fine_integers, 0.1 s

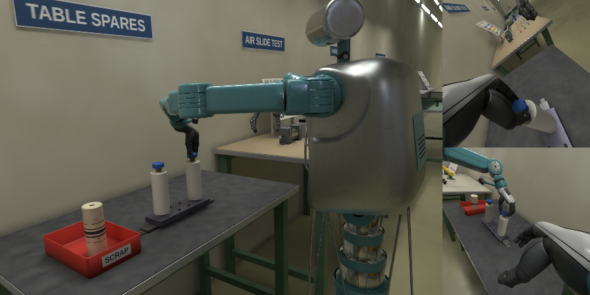R 393 -72 290, -18 38 -91, 92 40 -1, 72, tips 15 3 124, 21 90 126, 4 90 125. L 577 163 214, 0 0 -100, -30 95 0, 28, tips 22 -25 124, 16 -69 125, 2 -67 125. Camera -267 1068 472, 60 -77 -19, -79 -61 -5
39304,-7241,29047,-15077,-23051,-3241,7227,1529,309,12438,2132,9048,12558,370,9025,12538,57724,16253,21392,4848,-31039,69,2798,2181,-2528,12420,1553,-6941,12548,237,-6711,12472

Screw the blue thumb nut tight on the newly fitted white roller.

39279,-7254,29056,-15079,-23051,-3246,7252,1536,331,12440,2138,9054,12557,372,9031,12538,57678,16216,21588,4663,-31086,60,1101,881,-6528,10520,1933,-3631,11133,450,-5510,12019
